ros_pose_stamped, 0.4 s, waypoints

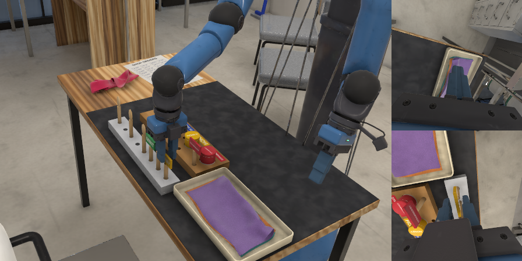R 614 53 112, 0 0 -100, 100 -4 0, 24. L 412 384 188, 40 6 -91, 90 12 41, 0. Base. Camera 1084 809 790, -50 -67 -56, -82 57 6
right_pose: {position: {x: 0.6145, y: 0.0528, z: 0.1120}, orientation: {x: -0.721, y: -0.693, z: 0.000, w: 0.001}}
right_gripper: {position: 0.0243}
left_pose: {position: {x: 0.4117, y: 0.3840, z: 0.1882}, orientation: {x: 0.644, y: 0.736, z: 0.158, w: 0.137}}
left_gripper: {position: 0.0000}
base: {forward: 0.0000, left: 0.0000, turn_left: 0.000}

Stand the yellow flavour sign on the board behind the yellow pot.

right_pose: {position: {x: 0.6148, y: 0.0529, z: 0.0991}, orientation: {x: -0.721, y: -0.693, z: -0.001, w: 0.001}}
left_pose: {position: {x: 0.4117, y: 0.3839, z: 0.1882}, orientation: {x: 0.644, y: 0.736, z: 0.158, w: 0.137}}
base: {forward: -0.0001, left: 0.0001, turn_left: 0.000}
